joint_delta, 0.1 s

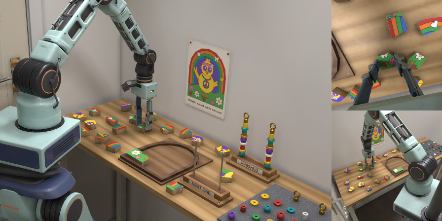R joints 11 46 -9 99 11 35 2, 518 -152 35, 1 0 -100, 47 89 0, 47. Torso joints 382. Base. Camera -1116 -807 848, 87 30 -39, 34 -94 4

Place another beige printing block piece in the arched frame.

R499494499502499505501494 B500500500
